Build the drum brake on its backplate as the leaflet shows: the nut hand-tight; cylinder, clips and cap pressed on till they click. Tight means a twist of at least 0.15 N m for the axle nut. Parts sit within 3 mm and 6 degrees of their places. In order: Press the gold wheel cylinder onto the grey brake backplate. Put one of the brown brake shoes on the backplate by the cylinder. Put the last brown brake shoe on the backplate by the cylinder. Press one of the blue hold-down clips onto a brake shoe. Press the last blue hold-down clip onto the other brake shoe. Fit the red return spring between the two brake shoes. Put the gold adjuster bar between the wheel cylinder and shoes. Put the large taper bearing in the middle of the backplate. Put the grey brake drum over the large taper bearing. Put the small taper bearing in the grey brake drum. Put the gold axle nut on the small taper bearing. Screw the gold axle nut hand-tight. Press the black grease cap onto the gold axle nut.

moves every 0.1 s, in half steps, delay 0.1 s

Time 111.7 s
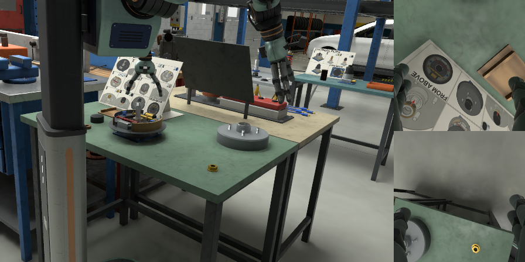C518 R566545503544590509468525409126t500425646i512574647m488574647e521462427 L446592655501600502400501490126t500576645i512426647m488427646e369510652

hold
R497498497 L496498499
hold
L499498497
L515484493495496496500
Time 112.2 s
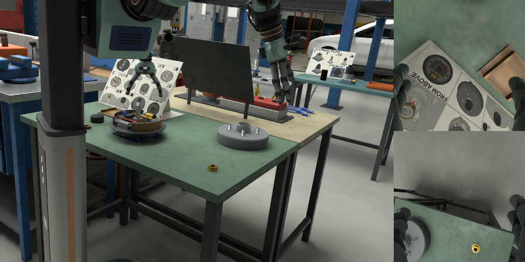C518 R566545503544590509468525409126t500425646i512574647m488574647e520464427 L446592655501600502400501490126t500576645i512426647m488427646e370508653

L535468485488490492500
L548472479484488490500
L556484475484490490500
L558492474485490488500
L562498475484490490500
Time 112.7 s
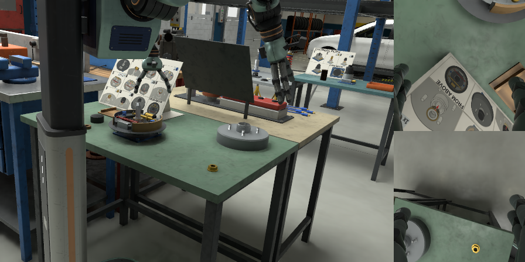C518 R566545503544590509468525409126t500425646i512574647m488574647e521464427 L456587651508599492402506483126t500576645i512426647m488427646e372529647

L569508474483490490500
L578516471483488490500
L587518471484486492500
L598514469483488494500
L603512467483490494500
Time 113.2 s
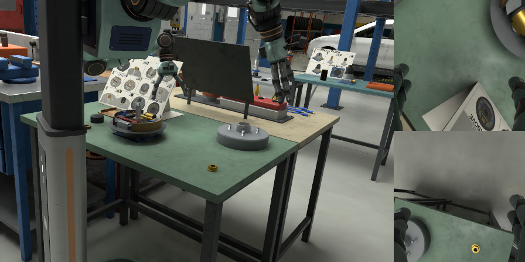C518 R566545503544590509468525409126t500425646i512574647m488574647e520464427 L479590643519595476405511470126t500576645i512426647m488427646e394557632

L604512465485488495500
L604512465484488497500
L603514469486490497500
L602516471486490497500
L601518472485490499500
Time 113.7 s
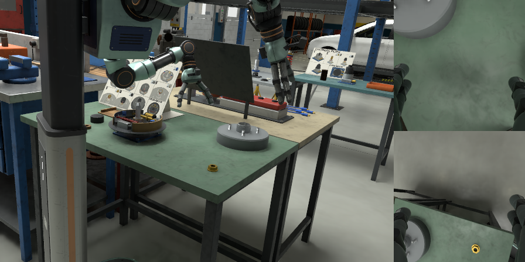C518 R567545503544590509468525409126t500425646i512574647m488574647e520464427 L504593635524591465409509460126t500576645i512426647m488427646e425566617

L600522474485492499500
L602526475484490498500
L594532474485490499500
L581534476488490498500
R496498499 L563532478490492499500
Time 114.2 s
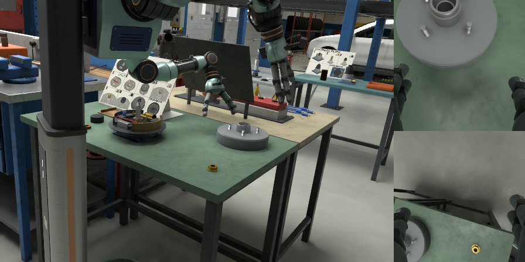C518 R567545503543590509468525409126t500425646i512574647m488574647e520464427 L531600627527585454412502452126t500576645i512426647m488427646e448559612

L541524485494494500500
L519512494
L504504499499496497500
hold
hold
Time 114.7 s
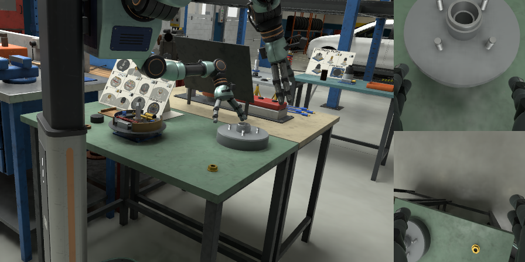C518 R567546503543590509468525409126t500425646i512574647m488574647e520464427 L542606623530582451415499448126t500576645i512426647m488427646e456554612

hold
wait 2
R493500502502500501500
R490502505505502504500
R483504511508502507500
R479506516511504510500
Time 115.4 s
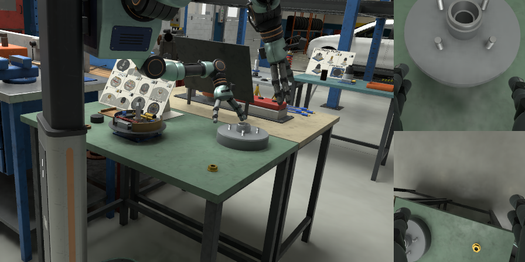C518 R566546504542590510467526409126t500425646i512574647m488574647e521465426 L542606623530582451415500448126t500576645i512426647m488427646e456554612

R475508523516506514500
R471508528522508516500
R464508534525508520500
R459506538528510523500
R457504542531512526500
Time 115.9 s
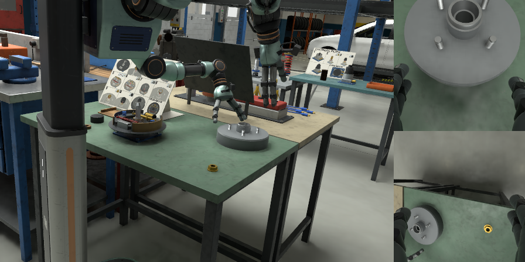C518 R560548510533592521459534415126t500425646i512574647m488574647e521468425 L542606623530582451415500448126t500576645i512426647m488427646e456554612

R454500552534514529500
R453492555537516532500
R451484559540518536500
R454476562543520539500
R456468563546524544500
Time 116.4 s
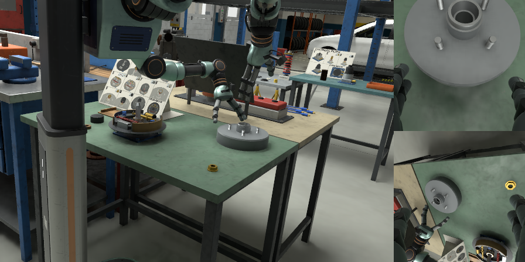C518 R547548526511587549436544437126t500425646i512574647m488574647e521477422 L542606623530582451415500448126t500576645i512426647m488427646e456554612

R463458563547526547500e499528496
R468448565550530550500e500532494
R478438560550532552500e499538491
R489432554551534554500e495552490
R503426546551536559500e493556489
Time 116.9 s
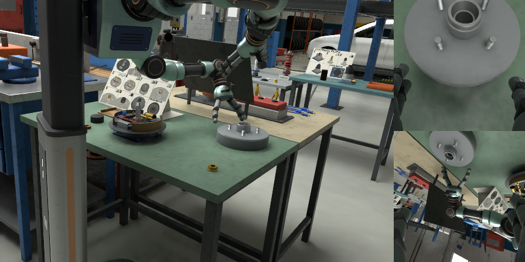C518 R539535543496559581408528474126t500425646i512574647m488574647e521485421 L542606623530582451415500448126t500576645i512426647m488427646e456554612

R515424535552538563500e494556494
R527426525549540566500
R541430517549542571500
R549440505548540574500 Le502502501
R557448495546540578500
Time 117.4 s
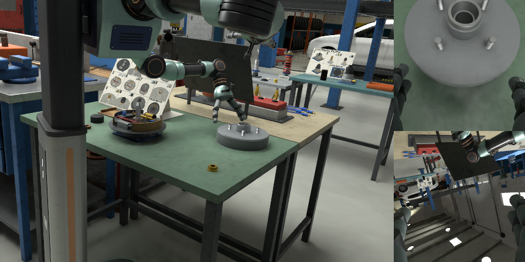C518 R545515553507516598405473512126t500425646i512574647m488574647e519497419 L542605623530582451415500448126t500576645i512426647m488427646e456554612

R562460486543538581500
R562476480542536585500e489548502 Le502498501
R562488475542534589500e486548503
R554504473540532591500e488540504
R549518471539530593500
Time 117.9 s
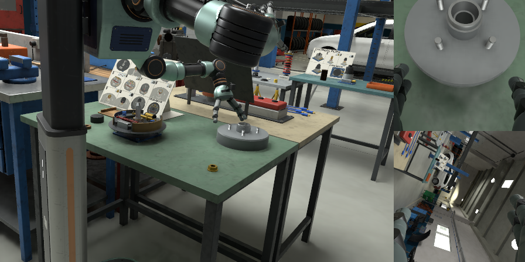C518 R562506550535496593451414515126t500425646i512574647m488574647e517509419 L542605623530582451415500448126t500576645i512426647m488427646e456554612

R542526472540528595500
R534536476540526595500
R525546477538524596500
R516554480536524596500
R509558482533526592500
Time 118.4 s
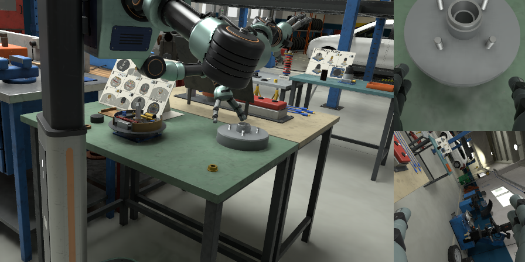C518 R575515543560509580543413477126t500425646i512574647m488574647e515518421 L542606623530582451415500448126t500576645i512426647m488427646e456554612

R502564484531526592500
R497570484524526587500
R497574486514526579500
R500570487501518562500
R507562492488508538500
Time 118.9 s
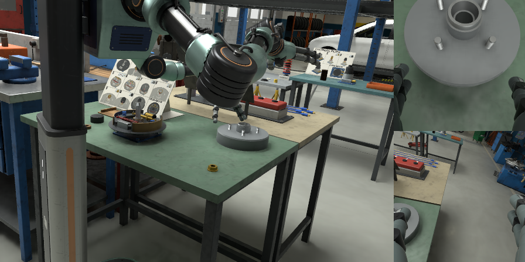C518 R577534539559539571581476446126t500425646i512574647m488574647e513530426 L542605623530582451415500448126t500576645i512426647m488427646e456554612

R510554497480498520500
R509546505476490508500
R505542510475484504500
R498538516476480502500
R493536521478476501500
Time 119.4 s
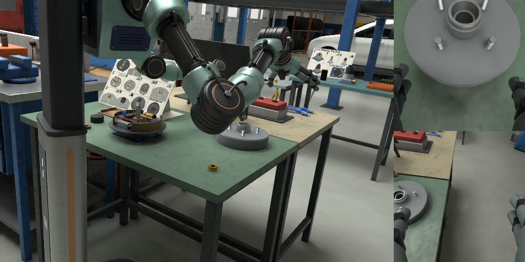C518 R579550539547561563586484452126t500425646i512574647m488574647e512549443 L542606623530582451415500448126t500576645i512426647m488427646e456554612

R486534527480472501500
R480530533482468502500
R474524537484466503500
R468520542486464503500
R466516541489464502500
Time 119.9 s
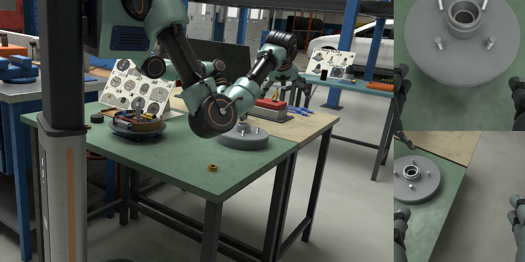C518 R575559546529573562596479480126t500425646i512574647m488574647e511560463 L542606623530582451415500448126t500576645i512426647m488427646e456554612

R464510540493464502500
R462506542495464502500
R461504539496464501500
R461500537497466501500
R463498533499468502500
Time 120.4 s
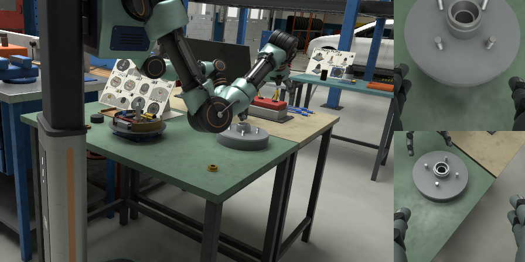C518 R566562558506577563597480514126t500425646i512574647m488574647e511564481 L542606623530582451415500448126t500576645i512426647m488427646e456554612

R465494532500470500500
R469494527500472500500
R470492523500474500500
R474494520501478498500
R477494517503482499500
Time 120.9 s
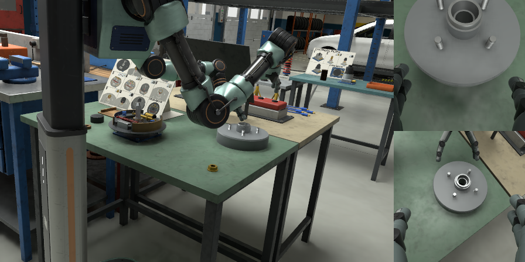C518 R557562566489578562590481540126t500425646i512574647m488574647e510563494 L542606623530582451415500448126t500576645i512426647m488427646e456554612

R481494512502486501500
R487494508500490500500
R490496505500494500500
hold
hold
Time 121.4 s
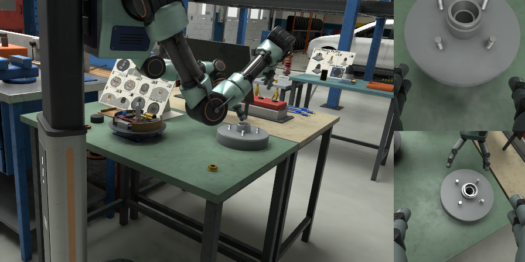C518 R552561569482577561584480550126t500425646i512574647m488574647e509563499 L542606623530582451415500448126t500576645i512426647m488427646e456554612

hold
hold
hold
R496496499
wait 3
R511528506497498501500 L501520496
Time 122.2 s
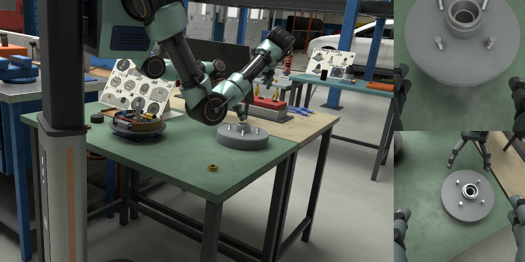C518 R552561569482577561584480550126t500425646i512574647m488574647e509563499 L542606623530582451415500448126t500576645i512426647m488427646e456554612

R522562514494498504500 L502542494502502501500
R533586520493500508500 L505548491
R536596524492500510500 L507538487
R536600524490500509500 L509520482
R536602524491500507500 L510506478
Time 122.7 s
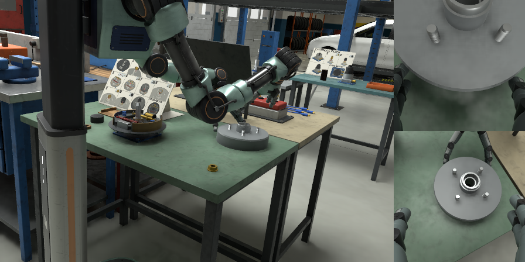C518 R559580574475579556585489552126t500425646i512574647m488574647e509562502 L544615622529582451414500448126t500576645i512426646m488427646e458552611

R537596522491500507500 L511498474
R536594519491502507500 L513496471t500497501
R530592517492502506500 L512496472i500505502
R521586512495500502500 Lt500494503i500507503
R508566507 Lt500493503i500508504
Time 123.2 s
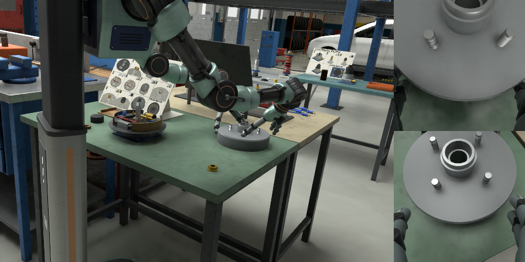C518 R568606580469581550585500553126t500425646i512574647m488574647e517555509 L546616618529582451414500448126t500579643i512421644m488427646e459552609

R497548508 Lt500492504i500510504
R489526513 Li500511505
R484508522i500496502 L504496489t500491504i500512505
R481498529t500505502i500494503 Lt500491504i500513505
R478496532t500507503i500491504 Lt500490504i500514505
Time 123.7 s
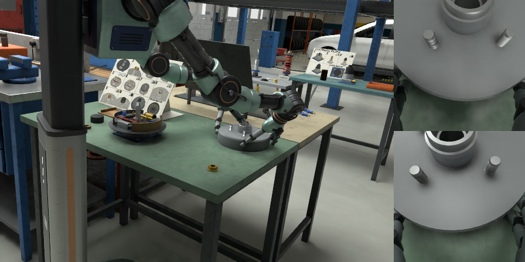C518 R568615582470582549585500553126t500419643i512581643m488574647e519552512 L546616618529583452414500448126t500579644i512421645m488427646e460552609

R479494529t500511505i500487505 Lt500489504i500515505
Rt500514506i500484506 Lt500488505i500515506
R484494522t500516508i500482508 Lt500487505i500516506
Rt500519508i500479508 Lt500486505i500517506
Rt500516507i500483507m500497500 Lt500490504i500512505m500504500
Rt500511505i500488506m500495500 Lt500495502i500507503m500505500
Rt500510505i500489505 Lt500496502i500505502m500505500
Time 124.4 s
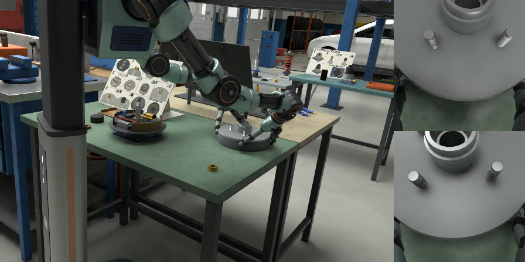C518 R567616583470582548584500554126t500416641i512584642m488574647e518552514 L546616618529583452414500448126t500579644i512421645m488427646e460552609

Rt500520508i500481508m500492503 Lm500505500
Rt500534511i500471510m500482505 Lm500505500
Rt500547512i500460512m500471507 Lt500495502m500505500
Rt500547511 Lm500505500
Ri500461511 Lt500484506i500515506m500507502
Lt500470509i500526508m500517503
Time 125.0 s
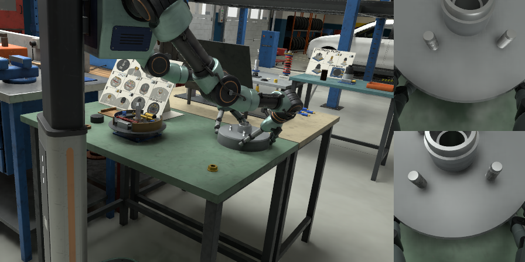C518 R567616583470582548584500554126t500416641i512583642m488569648e518552514 L546616618529583452414500449126t500581643i512420644m488436646e460552609

Lt500456509i500536509m500527503
Li500536509
Lt500457508i500536509
Lm500523501
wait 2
R479486529 L511488474
